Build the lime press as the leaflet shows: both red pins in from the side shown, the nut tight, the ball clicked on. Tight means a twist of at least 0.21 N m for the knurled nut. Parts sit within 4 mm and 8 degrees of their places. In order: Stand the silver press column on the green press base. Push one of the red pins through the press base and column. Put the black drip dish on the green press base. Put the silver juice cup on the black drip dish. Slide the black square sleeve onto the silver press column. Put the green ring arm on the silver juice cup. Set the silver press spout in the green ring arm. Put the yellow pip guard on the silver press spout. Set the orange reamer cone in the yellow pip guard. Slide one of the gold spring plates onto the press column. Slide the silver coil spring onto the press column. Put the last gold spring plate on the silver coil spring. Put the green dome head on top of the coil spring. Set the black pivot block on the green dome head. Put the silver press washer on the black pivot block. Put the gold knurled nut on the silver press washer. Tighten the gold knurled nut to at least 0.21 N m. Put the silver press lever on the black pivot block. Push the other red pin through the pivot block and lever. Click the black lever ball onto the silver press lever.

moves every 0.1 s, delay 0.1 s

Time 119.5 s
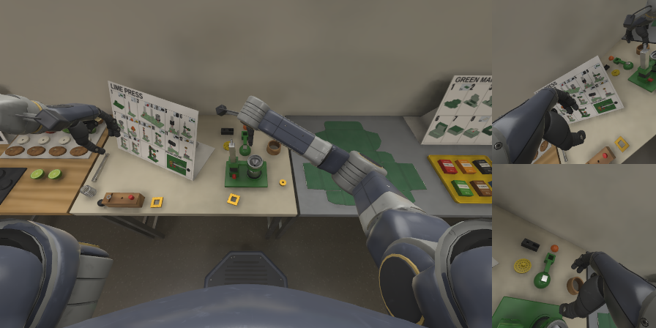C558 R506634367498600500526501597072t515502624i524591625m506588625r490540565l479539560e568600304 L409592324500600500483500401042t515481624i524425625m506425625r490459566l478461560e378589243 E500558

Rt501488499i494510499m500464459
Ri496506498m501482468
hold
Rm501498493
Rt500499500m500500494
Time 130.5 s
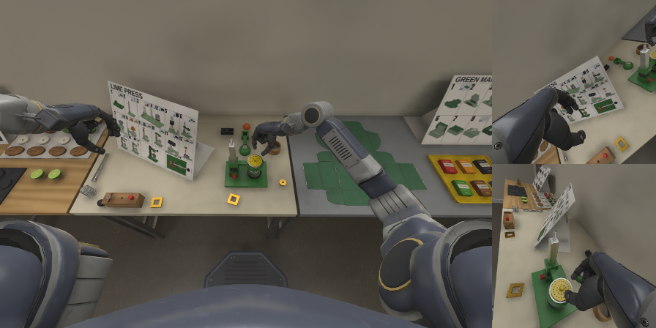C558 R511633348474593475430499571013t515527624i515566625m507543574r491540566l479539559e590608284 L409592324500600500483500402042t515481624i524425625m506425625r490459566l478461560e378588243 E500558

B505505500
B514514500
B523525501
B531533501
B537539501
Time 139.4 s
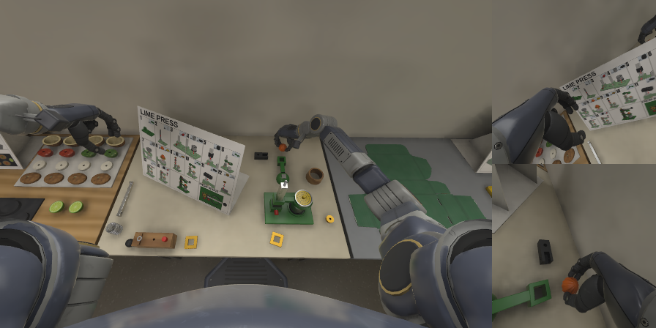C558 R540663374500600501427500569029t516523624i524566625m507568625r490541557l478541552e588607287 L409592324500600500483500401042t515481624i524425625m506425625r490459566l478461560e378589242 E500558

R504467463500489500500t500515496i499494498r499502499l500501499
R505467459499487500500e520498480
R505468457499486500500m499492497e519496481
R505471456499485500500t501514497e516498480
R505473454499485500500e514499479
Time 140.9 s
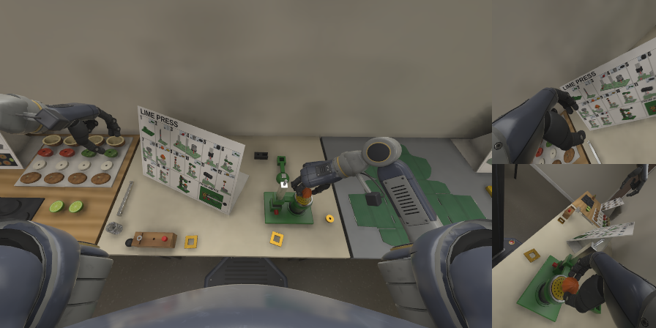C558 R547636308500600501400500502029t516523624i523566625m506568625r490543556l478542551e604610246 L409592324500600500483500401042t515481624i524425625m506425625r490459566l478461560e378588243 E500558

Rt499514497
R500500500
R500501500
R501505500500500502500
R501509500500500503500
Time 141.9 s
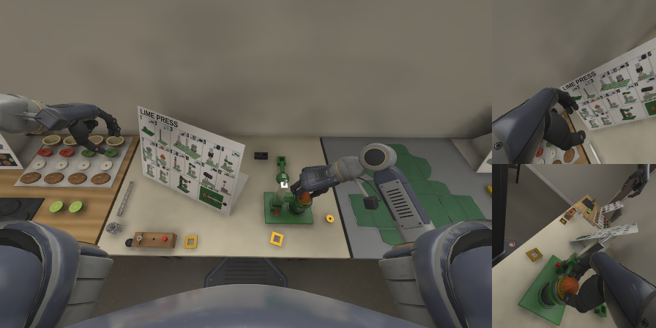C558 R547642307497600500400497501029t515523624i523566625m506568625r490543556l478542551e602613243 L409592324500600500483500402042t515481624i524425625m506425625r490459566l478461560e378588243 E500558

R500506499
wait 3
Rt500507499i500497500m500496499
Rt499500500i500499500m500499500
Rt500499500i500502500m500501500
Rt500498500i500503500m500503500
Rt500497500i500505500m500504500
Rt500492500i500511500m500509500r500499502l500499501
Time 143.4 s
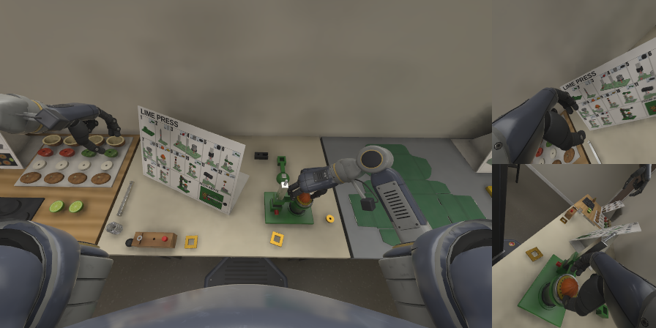C558 R547644307497600500400497501051t515517624i523583625m506582625r490540561l478540555e602613242 L409592324500600500483500402042t515481624i524425625m506425625r490459566l478461560e378588243 E500558

Rt500491501r500500502
Rt500490501i500498500r500500502
Rr500500502
Rr500500502
R503495499t501490500r500500502
R504483499
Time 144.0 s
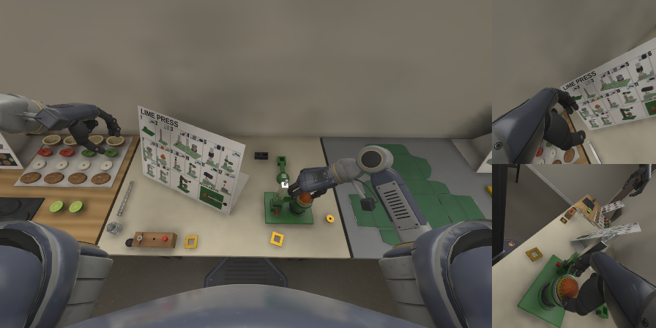C558 R547644307496600500400496501049t515515624i523579626m506579625r490540565l479540559e602613242 L409592324500600500483500402042t515481624i524425625m506425625r490459566l478461560e378588243 E500558

R503473499t500499500
R502468499t500507500
R501467499
R501467498t500506500e513485514
R501467499
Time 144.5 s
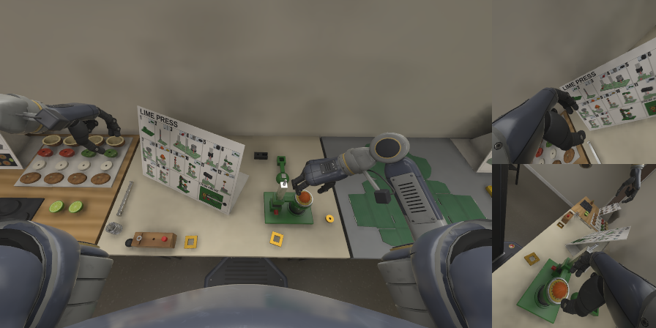C558 R548630307497600500400497501052t516512624i523579626m506579625r490540566l479540559e605609247 L409592324500600500483500401042t515481624i524425625m506425625r490459566l478461560e378588243 E500558

R501467499
R501466499
R501463499
R500464499e512477518
R500469499
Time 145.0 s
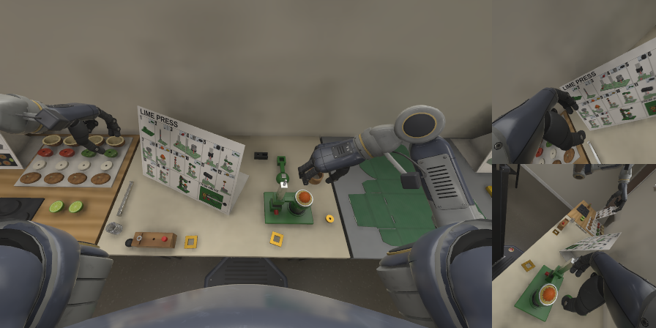C558 R548611307497600500400497501049t516515624i523579626m506579625r490540566l479540559e612600256 L409592324500600500483500401042t515481624i524425625m506425625r490459566l478461560e378588243 E500558

R501479498
R501491498
R500498499
hold
hold
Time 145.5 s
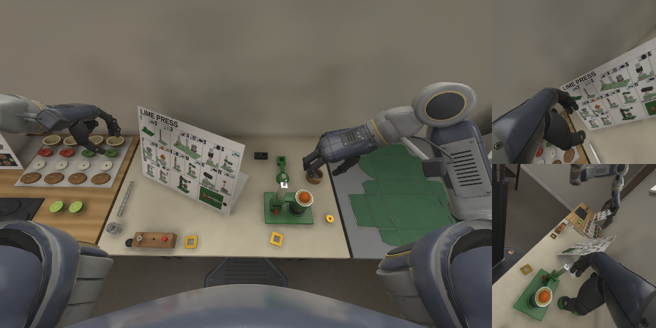C558 R548602307497600500400497501049t516515624i523579626m506579625r490540566l479540559e615594260 L409592324500600500483500402042t515481624i524425625m506425625r490459566l478461560e378589243 E500558

hold
hold
R501500499
R501501499
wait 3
B499502498
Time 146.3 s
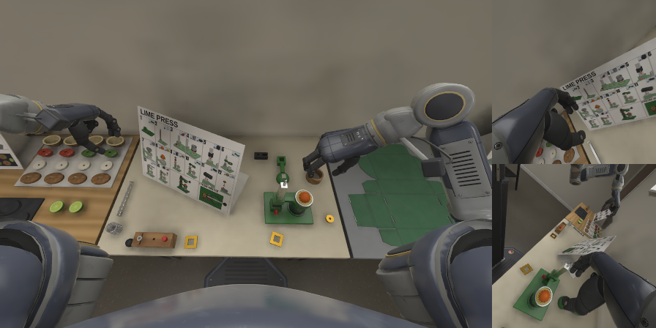C558 R548602307497600500400497501049t516515624i523579626m506579625r490540566l479540559e615594260 L409592324500600500483500402042t515481624i524425625m506425625r490459566l478461560e378589243 E500558

B494507490
B487515480
B480524469
B474532460
B469538452
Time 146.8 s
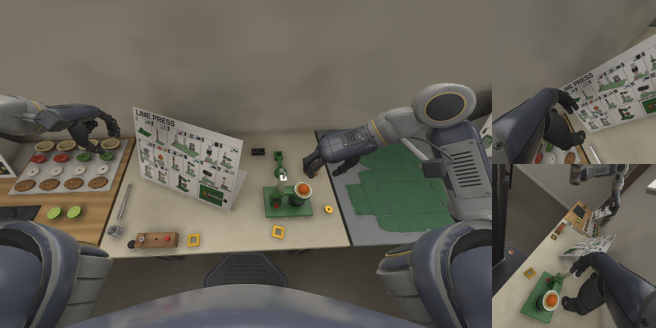C558 R548602306496600500400496501049t516515624i523579626m506579625r490540566l479540559e614594262 L408592323500600500483500402042t515481624i524425625m506425625r490459566l478461560e378588241 E500558

B465543445
B462547439
B460551435
B459553433
B459553433
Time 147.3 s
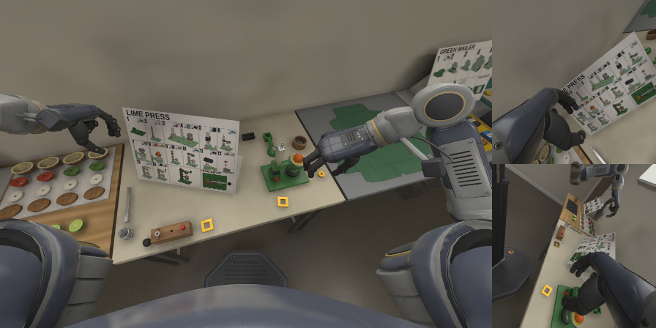C558 R548602307496600500400496501049t516515624i523579626m506579625r490540566l479540559e616594266 L409592324500600500483500401042t515481624i524425625m506425625r490459566l478461560e380589242 E500558

B460551434
B462548438
B465544443
B468539449
B473533457
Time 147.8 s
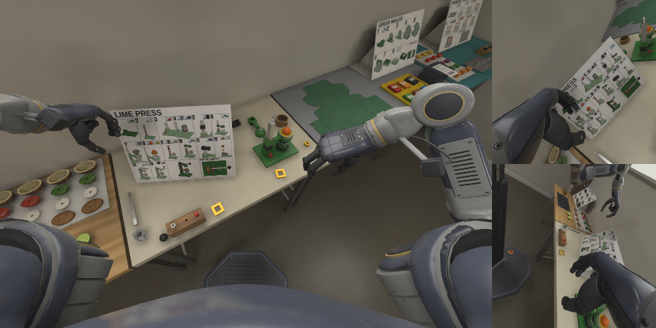C558 R549602308497600500400497501049t516515624i523579626m506579625r490540566l479540559e616595265 L409592324500600500483500401042t515481624i524425625m506425625r490459566l478461560e380589244 E500558

R502500500 B479526466
B485518476
B491510487
hold
hold
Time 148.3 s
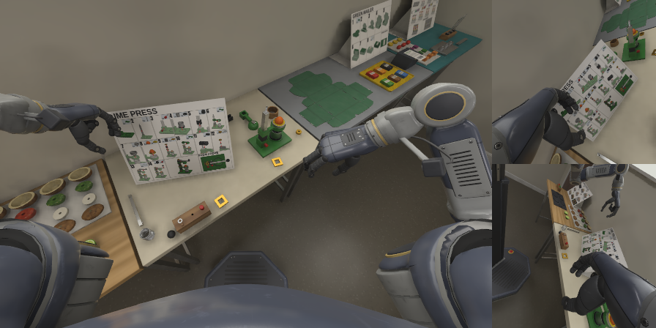C558 R549602308497600501400497501049t516515624i523579626m506579625r490540566l479540559e616595261 L409592324501600500483500401042t515481624i524425625m506425625r490459566l478461560e379588244 E500558

hold
hold
hold
hold
hold
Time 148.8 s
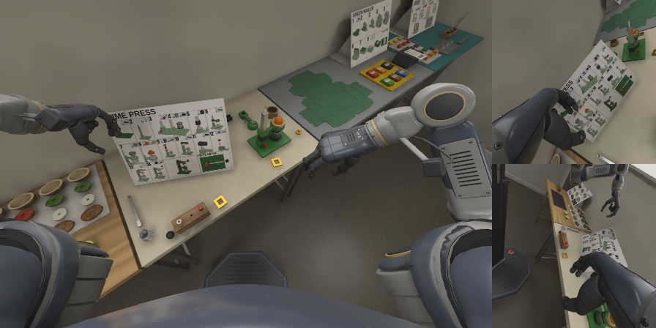C558 R548602307497600500400497501049t516515624i523579626m506579625r490540566l479540559e615594260 L409592324500600500483500401042t515481624i524425625m506425625r490459566l478461560e378589243 E500558

hold
hold
Rt499499500i500501500
Rt500494501i499507501m500490495
Rt500485501i496517501m499477483
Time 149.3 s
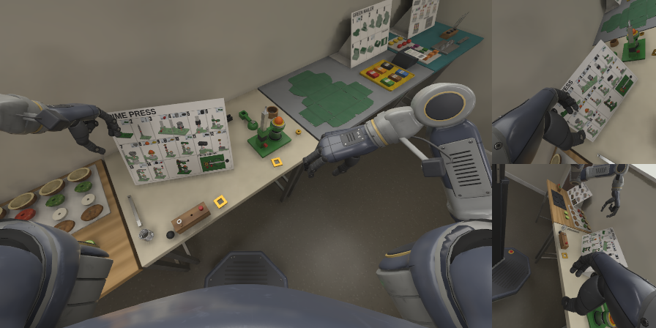C558 R548602307497600500400497501050t515514624i523579626m506579625r490540566l479540559e614594260 L409592324500600500483500402042t515481624i524425625m506425625r490459566l478461560e378589243 E500558

Rt500478499i495523499m499469465
Rt500480498i494518498m500476462
Rt500487498i495510497m501488472
hold
Rm501498493
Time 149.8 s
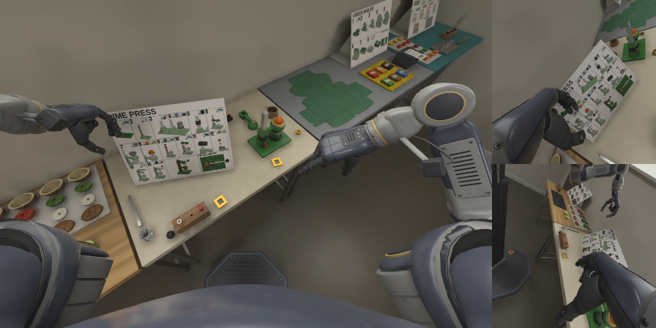C558 R549602307497600500400497501071t515488623i516605624m506544581r490540566l479540559e615594260 L409592324500600500483500402042t515481624i524425625m506425625r490459566l478461560e378589243 E500558

Rm500500495
R495502498499501500500t500508501i500493502
R485507498496504500500t500515501i500488502
R473513498493508500500t500515499i500489501
R464520499491511500500t500512494i500488495
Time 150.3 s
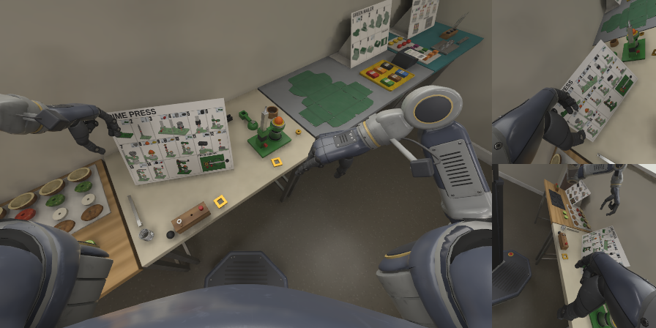C558 R544604307497600496400497505056t515499624i515596626m506543575r490540566l479540559e614595261 L409592324500600500483500401042t515481624i524425625m506425625r490459566l478461560e378589243 E500558

R460524499489512501500t500511487i500489490e488511515
R459527500489513501500t500509487i500488486e486512514
R460529501490513501500t500505499i500496498m500500499e484515511
R462531502491513502500t500500498i500500497
R463532503492513502500t500503495i500500499
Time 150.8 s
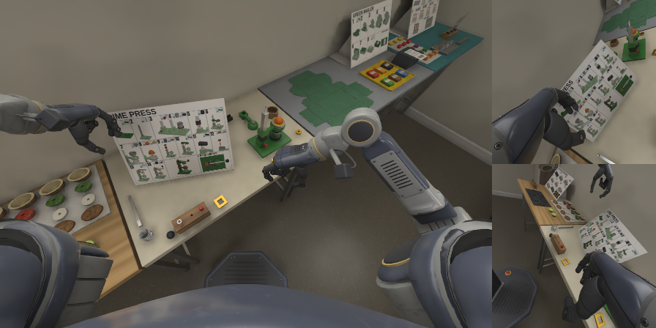C558 R522619306493597477404500528033t515514615i515581616m506543574r490540566l479540559e607601269 L409592324500600500483500401042t515481624i524425625m506425625r490459566l478461560e378589243 E500558

R464533504493514502500t501506493i501494497m500500498r500500498l500500499
R465534505493514503500t501509495i501491498m500500497r500500497l500500497
R466535505493513504500t500497502i500501500m500500501r500500501l500499500
R466535505493513504500t500495500i500503496l500500501e479520495
R466535505494514504500t499494500r500500502e478519494
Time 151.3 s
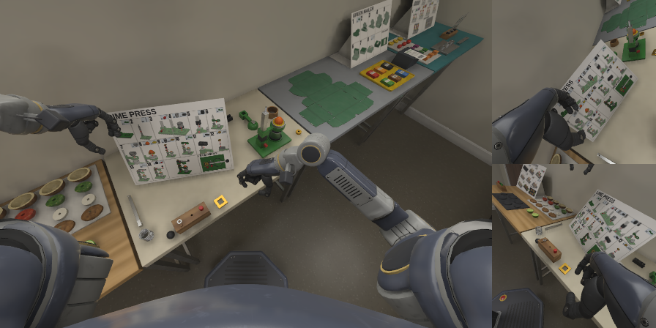C558 R502637309481592465414501551027t516518609i516577613m506543573r490540565l479539558e595613270 L409592324500600500483500401042t515481624i524425625m506425625r490459566l478461560e378589243 E500558

R467536505495514504500i500501497l500500501e476519491
R467536505495514505500e475519488
R466534505495514506500
R466533504495513507500
R470529503496512506500
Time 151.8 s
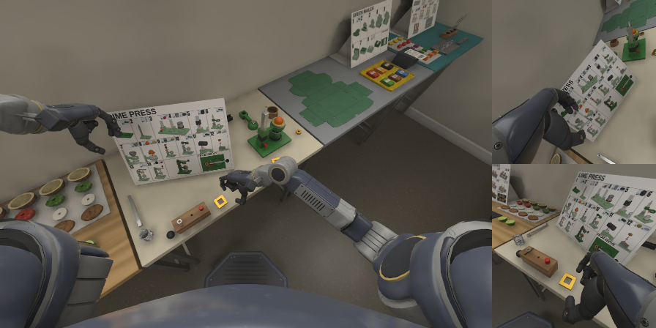C558 R482656311464585462429501570032t515514608i516579609m506543574r490540566l478539560e582622266 L409592324500600500483500401042t515481624i524425625m506425625r490459566l478461560e378588243 E500558

R477522503498509505500
R486514502499506503500
R495507501
R500501500500502501500
hold
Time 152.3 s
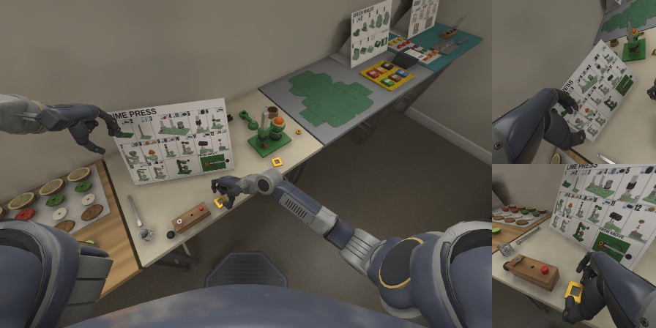C558 R473664313455581463437501578032t515514608i516579609m506543574r490540566l478539560e574627262 L409592324500600500483500401042t515481624i524425625m506425625r490459566l478461560e378588243 E500558

hold
R501510500
R501520501
R501520500
R501515500501501500500
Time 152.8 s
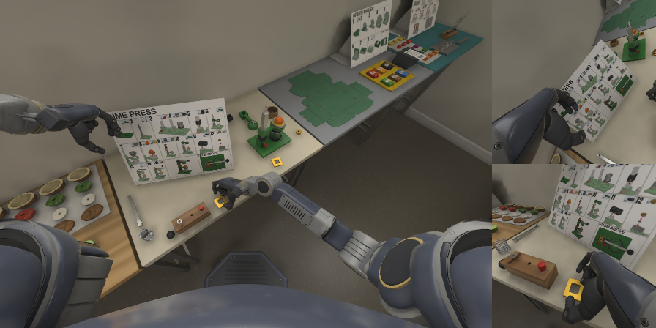C558 R473670313454581463438500578032t515514608i516579609m506543574r490540566l478539560e573627261 L409592324500600500483500402042t515481624i524425625m506425625r490459566l478461560e378588243 E500558

R501513499
R501511499e501499502
R501506499
hold
hold
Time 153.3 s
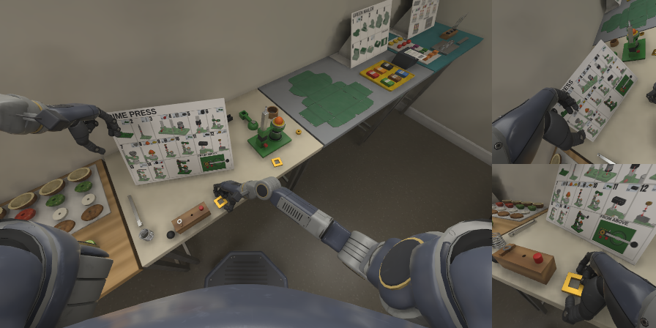C558 R473676313454581464439500579032t515514608i516579609m506543574r490540566l478539560e572627261 L409592324500600500483500401042t515481624i524425625m506425625r490459566l478461560e378588243 E500558

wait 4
R501499499
hold
hold
Rt501504499i501496499
Rt501505498i501495498
hold
Rt500504499i500495499
Rt500504500i500495500
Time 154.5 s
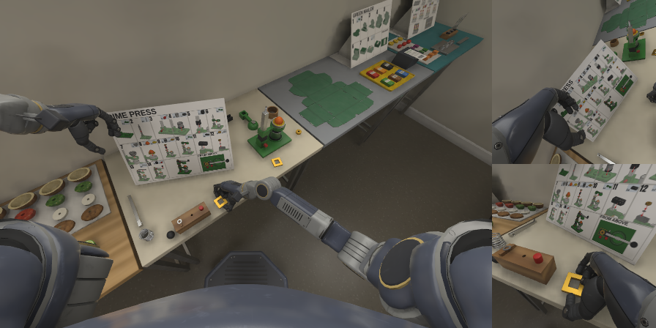C558 R473675313454581464439500579025t516519606i517575607m506543574r490540566l478539560e572628261 L409592324500600500483500402042t515481624i524425625m506425625r490459566l478461560e378589243 E500558

Ri500498500
Rt500501500
Rt501504499i501495498m500500498r500500498l501500498
Rt500507498i501491497m500500497r500500497
Rt500508498m500500497l501501497
Rm500500497r500500497
Rt500505499i501494499m500500497r500500497l501500497
Rt500504499i501495499m500500497l500500498
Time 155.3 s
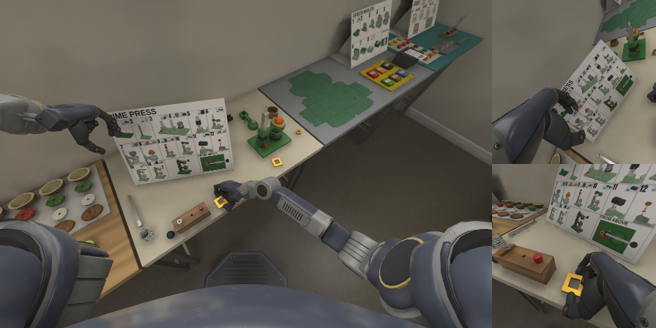C558 R473675313454581464439500579023t516520607i517572607m506543570r490540562l479540556e572628261 L409592324500600500483500401042t515481624i524425625m506425625r490459566l478461560e378589243 E500558

Rm500500497r500500497l500500498
Rm500500497l500500498
Rm501500497r500501497l500501498
hold
Rm500501498l500501499
hold
Rr500501499l500501499
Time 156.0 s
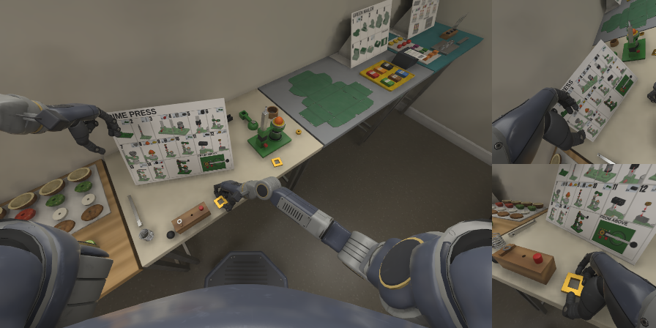C558 R473675313454581464439500579023t517520607i517572608m506544564r490541557l478541552e572628261 L409592324500600500483500402042t515481624i524425625m506425625r490459566l478461560e378589243 E500558

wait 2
R501490499 L506498509500501499500
R501480500 L512496521499502498500
R505475507500504500500 L517495532498503498500
R509473514500508500500t500505498r499501500 L520495539498503498500
R514472521500512501500t500506498i501494498m500500499r499501499 L522494541499503497500e503485542
